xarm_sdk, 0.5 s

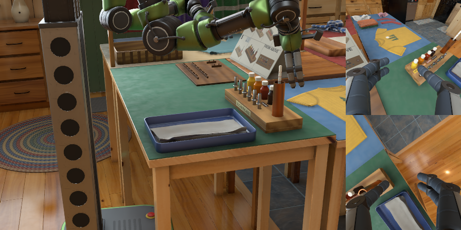R 562 -381 1017, 22 -1 -98, -36 -93 -7, 59, tips 0 -39 145, 12 37 146, -12 38 146. L 498 190 1033, 73 -45 -51, -52 -85 1, 60, tips 0 39 145, 12 -38 147, -12 -38 147. Base. Camera 74 -1561 1389, 10 93 -36, 99 -12 -3
right.set_servo_cartesian([562.3, -381.4, 1017.2, -175.9, -12.0, -22.3])
right.set_gripper_position(398)
right.move_thumb(0.0, -38.8, 145.0)
right.move_index(11.5, 37.1, 146.2)
right.move_middle(-11.5, 37.5, 146.4)
left.set_servo_cartesian([497.5, 189.7, 1033.2, 179.4, -59.3, -31.1])
left.set_gripper_position(404)
left.move_thumb(0.0, 39.2, 145.1)
left.move_index(11.5, -37.8, 146.6)
left.move_middle(-11.5, -37.8, 146.8)
base.move(0.0, 0.0, 0.0)

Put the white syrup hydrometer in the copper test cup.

right.set_servo_cartesian([562.2, -381.6, 1017.1, -175.9, -12.0, -22.2])
right.move_thumb(0.0, -38.5, 145.1)
right.move_index(11.5, 36.8, 146.2)
right.move_middle(-11.5, 37.2, 146.5)
left.set_servo_cartesian([496.2, 207.1, 1031.7, 179.9, -57.9, -31.6])
left.set_gripper_position(408)
left.move_thumb(0.0, 39.5, 145.1)
left.move_index(11.5, -38.2, 146.6)
left.move_middle(-11.5, -38.2, 146.9)
base.move(0.1, 0.0, 0.0)
